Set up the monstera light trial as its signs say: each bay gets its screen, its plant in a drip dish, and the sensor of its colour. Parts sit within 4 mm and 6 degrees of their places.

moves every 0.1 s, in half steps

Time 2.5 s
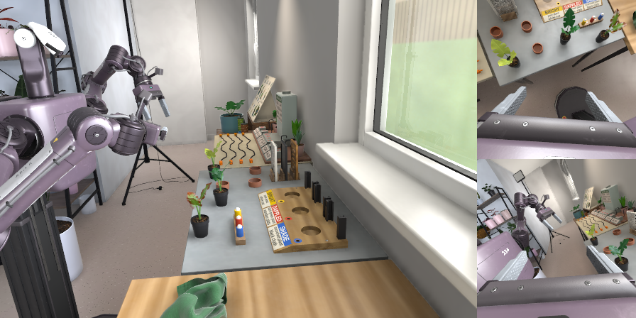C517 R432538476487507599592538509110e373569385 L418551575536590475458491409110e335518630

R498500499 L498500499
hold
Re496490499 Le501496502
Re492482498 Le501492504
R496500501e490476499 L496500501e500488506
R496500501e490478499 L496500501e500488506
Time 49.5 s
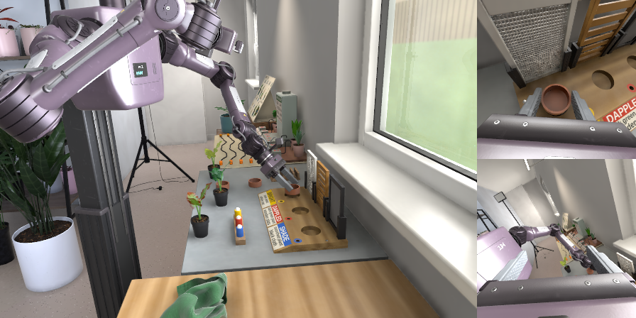C517 R487487466507507600592538491110e409513389 L545615533566568467455500411054e480516612

hold
L498498502
hold
hold
L498502500500498500500
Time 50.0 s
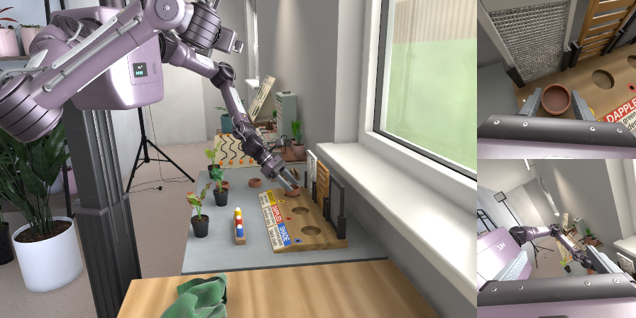C517 R487487466507507600592538491110e409513389 L545615534566568467456500410054e480516611

L496508500e509504489
L496510500
L498510502
L498516502
L498518502
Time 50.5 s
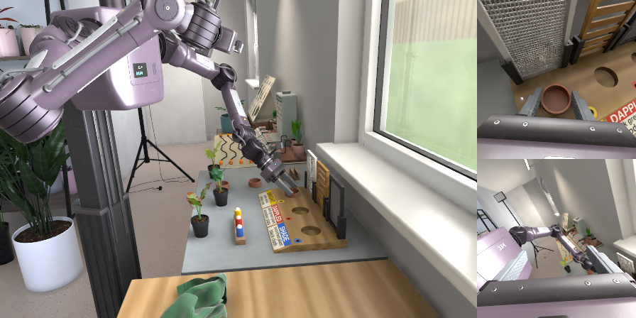C517 R487487466507507600592538491110e409513389 L544619533566568468456500410054e481518609

L498510502
hold
hold
L498498502500500498523
hold
hold
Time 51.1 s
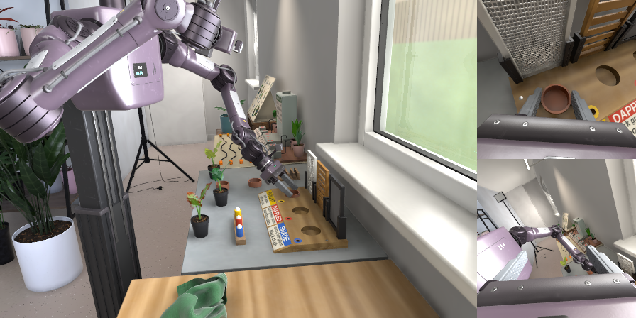C517 R487487466507507600592538491110e409513389 L544620534567567468456500410054e481519609

hold
hold
hold
L494498502
L479494513
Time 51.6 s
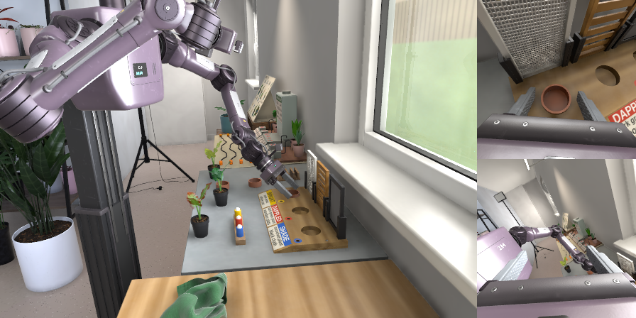C517 R487487466507507600592538491110e409513389 L544620534567567468456500410077e481518609

L460490527500498500500
L445488548500490500500
L433488566500482500500
L431488575500474500500
L428490579500470502500
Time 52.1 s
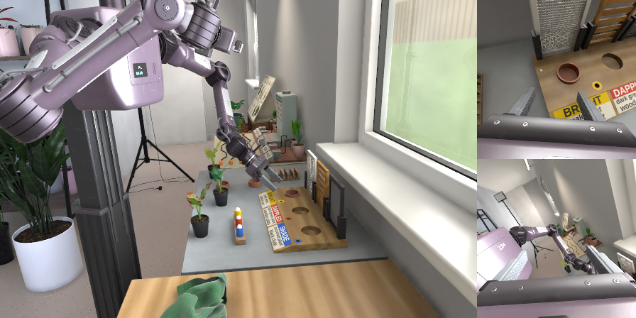C517 R487487466506507600592538491110e409513389 L531618546569568475465500406077e474515619

L430490579500468502500
L432490579500468500500
L432492577500470500500
L437494574500474500500
L450496559500480500500e489494509
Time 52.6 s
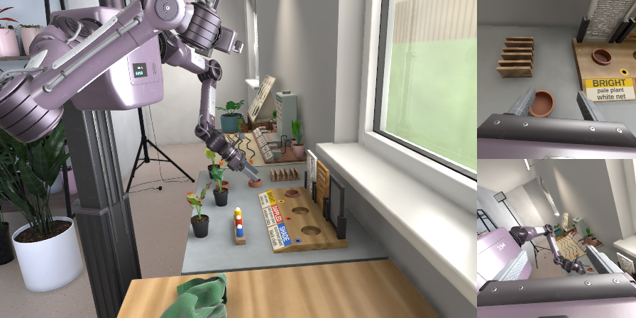C517 R487487466507507600592538491110e409513389 L513615567572569495494500400077e465512626

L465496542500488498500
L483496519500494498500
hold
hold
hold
